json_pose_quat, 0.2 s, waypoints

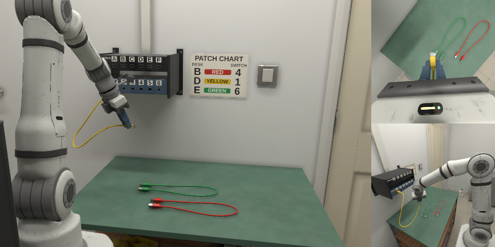R 548 -6 1084, 32 -30 -90, -69 -72 -1, 13. Base. Camera -507 -427 1380, 95 18 -25, 19 -98 1
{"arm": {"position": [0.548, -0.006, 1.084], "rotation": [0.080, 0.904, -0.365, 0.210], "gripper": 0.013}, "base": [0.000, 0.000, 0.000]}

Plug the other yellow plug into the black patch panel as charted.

{"arm": {"position": [0.557, -0.009, 1.137], "rotation": [0.056, 0.928, -0.286, 0.234], "gripper": 0.000}}
